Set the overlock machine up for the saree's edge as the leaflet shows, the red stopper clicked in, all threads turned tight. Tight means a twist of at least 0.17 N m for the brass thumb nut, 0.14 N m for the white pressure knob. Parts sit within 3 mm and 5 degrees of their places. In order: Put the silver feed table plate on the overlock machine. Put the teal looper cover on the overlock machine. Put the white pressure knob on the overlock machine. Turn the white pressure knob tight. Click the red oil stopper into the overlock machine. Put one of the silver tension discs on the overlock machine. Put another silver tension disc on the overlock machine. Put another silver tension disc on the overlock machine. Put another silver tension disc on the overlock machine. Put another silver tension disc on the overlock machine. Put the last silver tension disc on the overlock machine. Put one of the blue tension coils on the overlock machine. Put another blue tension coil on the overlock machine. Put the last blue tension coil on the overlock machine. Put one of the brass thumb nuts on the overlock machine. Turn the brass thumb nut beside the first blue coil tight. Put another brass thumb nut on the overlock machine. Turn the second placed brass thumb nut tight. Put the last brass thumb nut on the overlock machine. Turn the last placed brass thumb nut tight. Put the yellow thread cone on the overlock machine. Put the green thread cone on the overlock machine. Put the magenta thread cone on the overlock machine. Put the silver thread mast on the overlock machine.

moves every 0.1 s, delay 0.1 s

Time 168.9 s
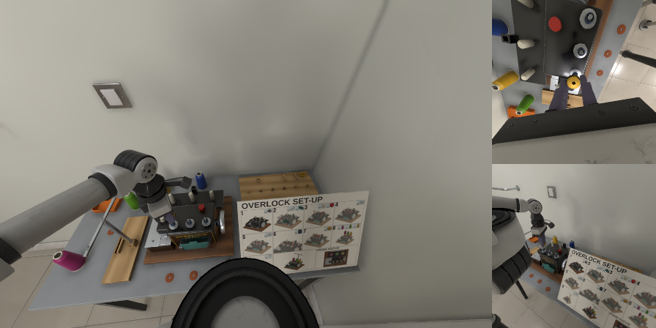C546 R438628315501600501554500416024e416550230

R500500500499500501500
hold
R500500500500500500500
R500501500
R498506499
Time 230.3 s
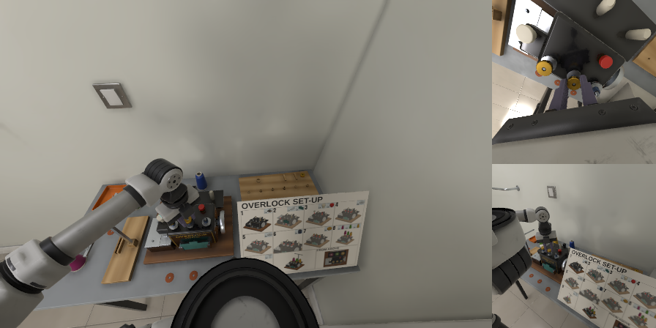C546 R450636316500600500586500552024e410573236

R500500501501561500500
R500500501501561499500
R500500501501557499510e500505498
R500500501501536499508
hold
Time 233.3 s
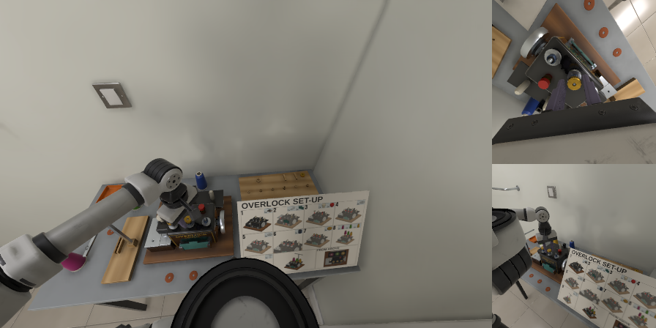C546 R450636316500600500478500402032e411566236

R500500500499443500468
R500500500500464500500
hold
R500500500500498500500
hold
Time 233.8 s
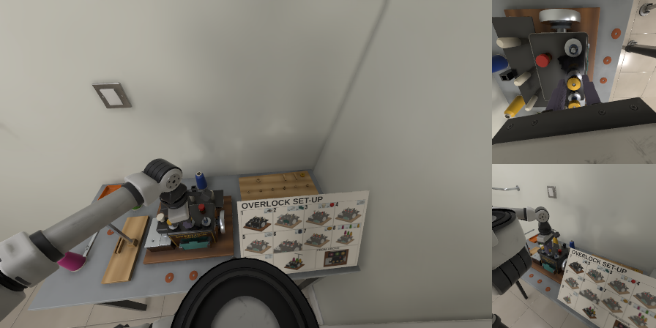C546 R450636316500600500532500405024e411563237

hold
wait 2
R500500500500524500500e499506500
R500500500500547500500
R500500500500557500500
R500500500500557500500
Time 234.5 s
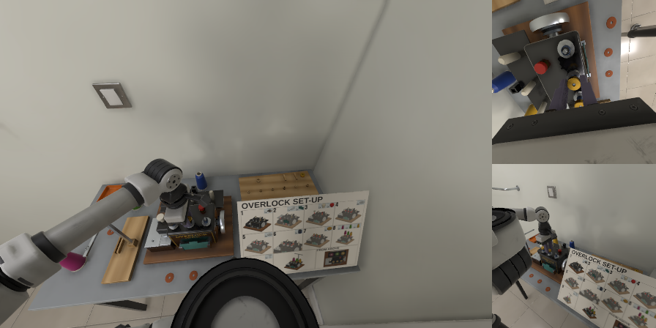C546 R450636316500600500478500402024e411566237

R500500500501557500500
R500500500501557500500e500508500
R500500500501558500500
R500500500501558500500
R500500500501557499500
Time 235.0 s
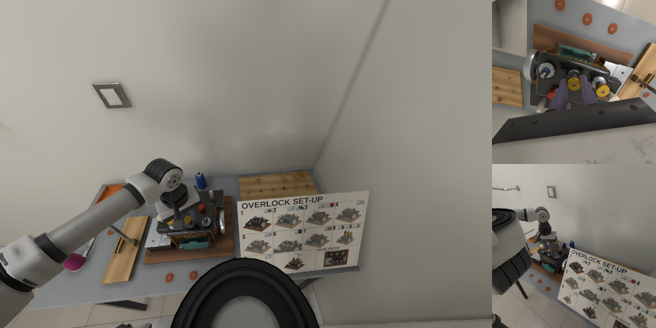C546 R450636316500600500404500471024e410568236

R500500500500557499500
R500500500500557500500e499508500
R500500500500557500500
R500500500500557500500
R500500500500558499500
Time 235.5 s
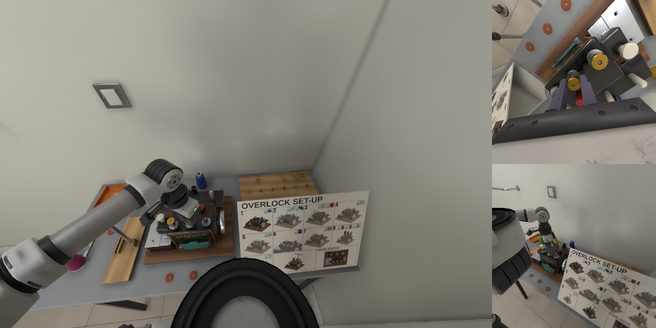C546 R450636316500600500421500561024e410571236

R500500500500558499500
R500500500500557500500
R500500500500557500500e499506499
R500500500500557500500
R500500500501552500500
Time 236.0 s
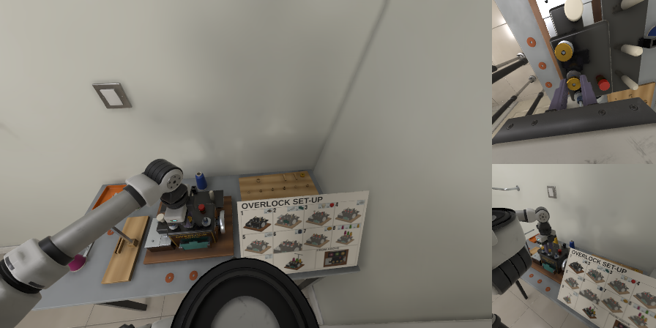C546 R450637316500600500524500597024e410573236

R500500500501547500500
R500500501500545500500
R500500500500545500500
R500500500500545500500e500507501
R501500500500543500500
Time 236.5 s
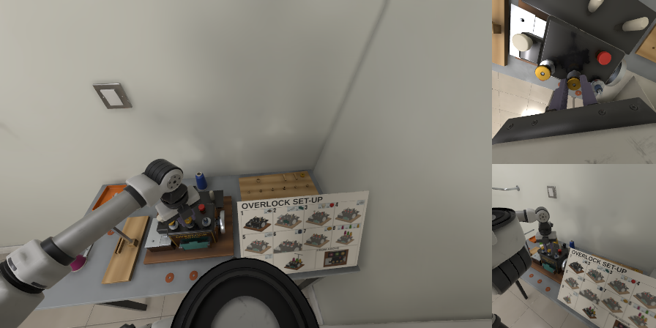C546 R450637316500600500584500555024e410574236

R500500500500532500500
R500500500500518500500
R500500500500508500500
hold
hold
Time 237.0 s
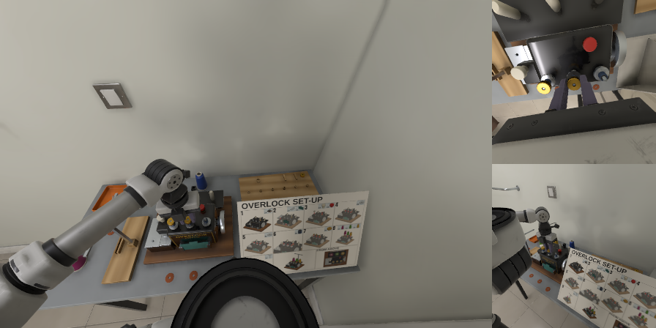C546 R450637316500600500598500518024e410575236

R500500500500507500500
R500500500500513500500
R500500500500510500500
hold
hold
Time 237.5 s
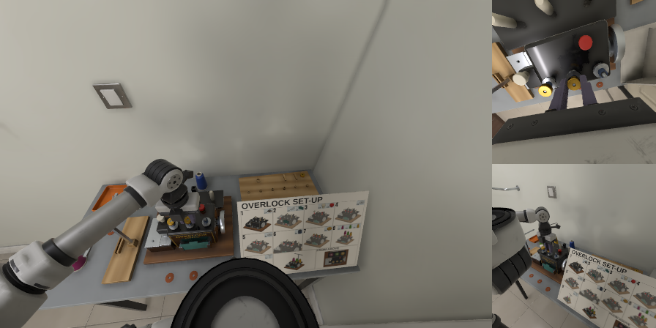C546 R450637316500600500600500507023e410575236

R500500500500508499500
R500500500500513499500
R500500500500510500500
hold
hold
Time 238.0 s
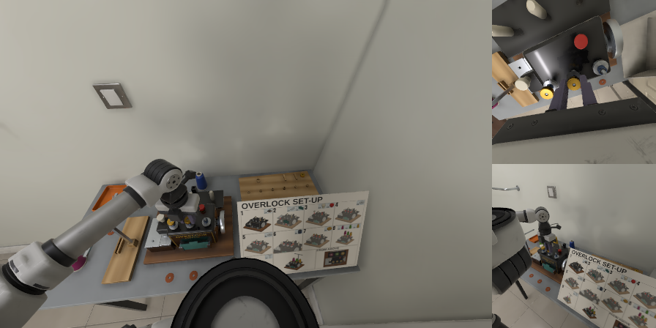C546 R450637316501600500600499495023e410575236

R500500500500502500512
hold
hold
hold
hold
hold
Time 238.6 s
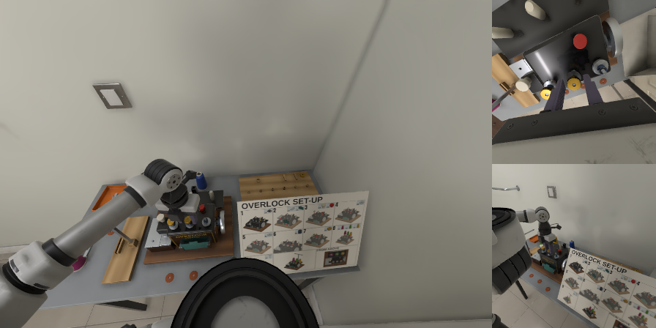C546 R450637316501600500600499494035e410575236

hold
hold
R502488501
R506477504
R520479514500497500500
R536488524500494500500
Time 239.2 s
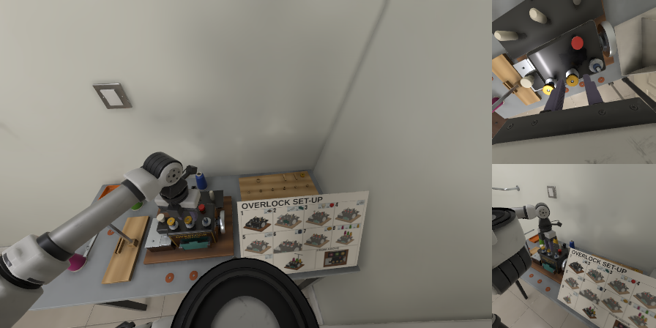C546 R456629320500600500600500497035e409571241

R544495530500494500500
R546497530500494500500
R546498530500494500500
R546499530500494500500
R546501531501494500500
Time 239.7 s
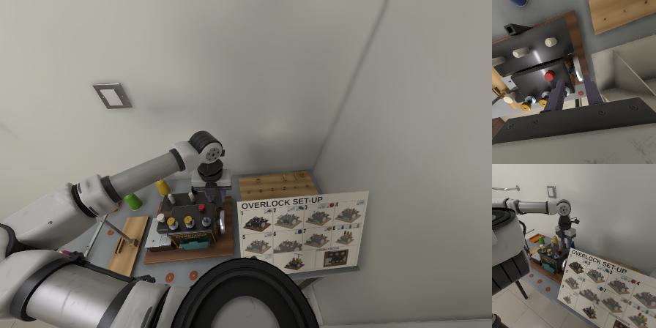C546 R481628337500600500600500508035e413567274

R546503530501493500500
R546508529500493500500
R545512529500494500500
R544517529501494500500
R543519529501494499500
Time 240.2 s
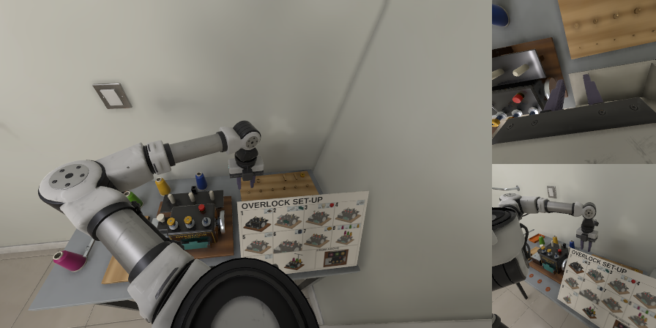C546 R505634353499600500598501520035e427568303

R543520528501494499500
R542520528501494500500
R542520529501494500500
R543520529500494500500
R543520528501494500500
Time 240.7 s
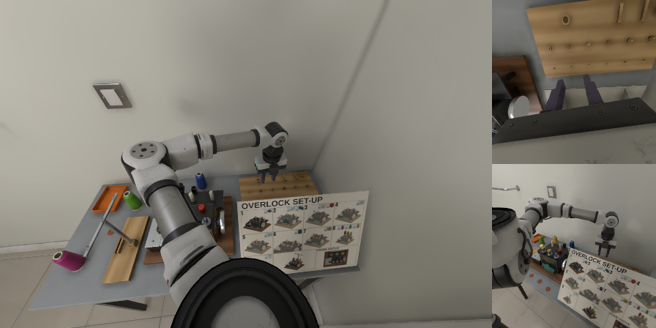C546 R528645368500600499595501531035e448574324

R542520528501494500500
R542520529501494499500
R542519529501494499500
R543519529501494500500
R543519529501494500500
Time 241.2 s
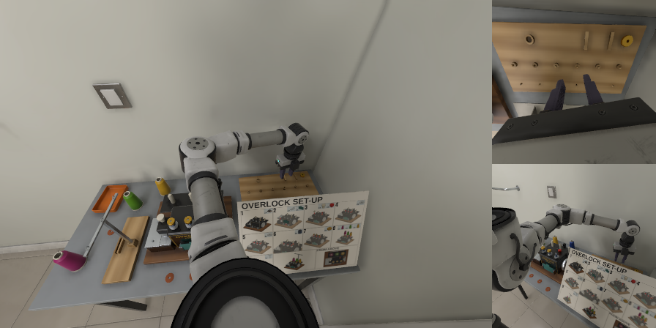C546 R551655384500600499591500542035e473581336

R542520529501494500500
R541520529501494500500
R538518526501495500500
R532515523501495499500
R523510518
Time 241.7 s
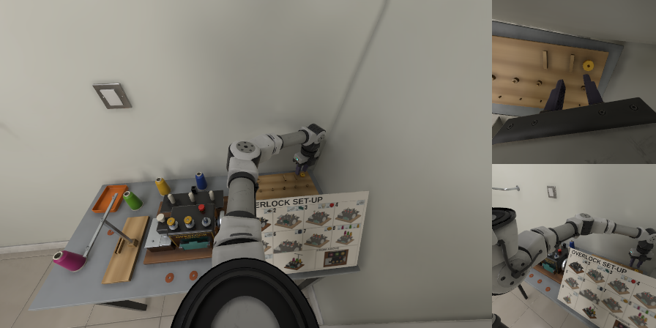C546 R569664396500600499586501550035e502589340

R514506512501498500500
R506503506
hold
hold
hold
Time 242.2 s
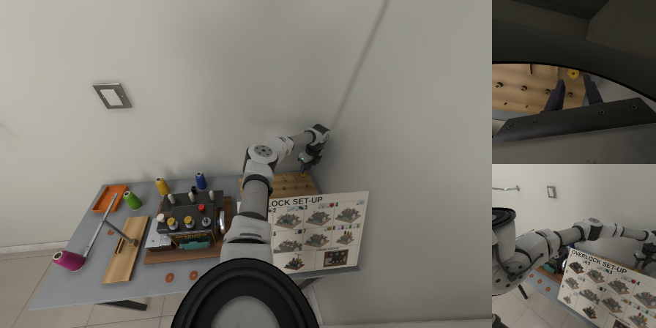C546 R573666399500600500585500552035e509590339

hold
hold
R500508500
R500515500
R500519500
R499517501
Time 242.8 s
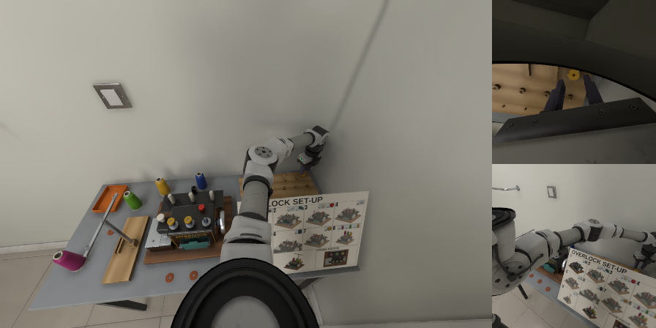C546 R573670399500600500585500552035e510593338

R500514500501500499500
R500510500
R500506500500500500500
hold
hold
